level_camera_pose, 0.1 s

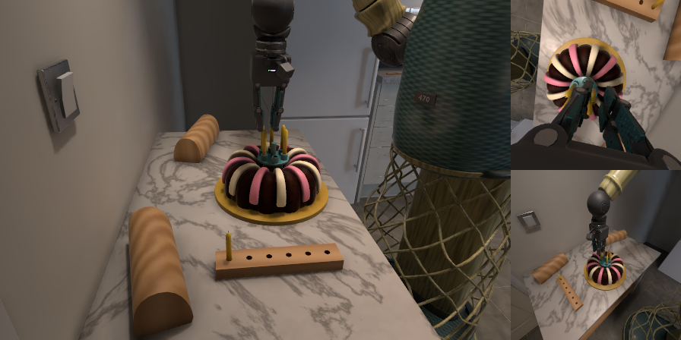R 31 251 732, -2 100 0, -99 -2 -12, 22. Base. Camera 462, 1 46 89, 100 -2 0
R508563433498600500401498488022 B500500500

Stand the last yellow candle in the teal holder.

R505557424499600500401499488022
